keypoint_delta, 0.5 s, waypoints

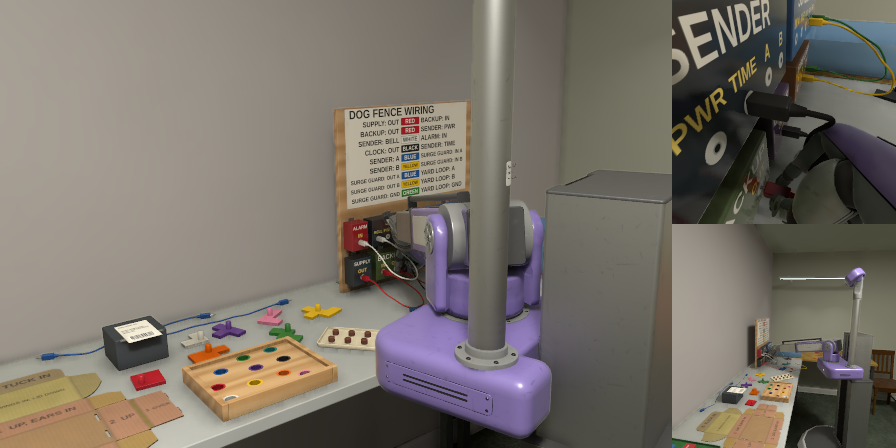R 179 564 1813, -41 82 40, 84 16 53, 0, tips 13 40 122, 16 61 122, 7 33 70, -8 29 64, -17 31 57. Base. Camera 626, -1 22 97, 100 3 0

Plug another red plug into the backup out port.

R482501505506499510507499508t506531482i506466485m500500500r499500498l501500500 B500500500
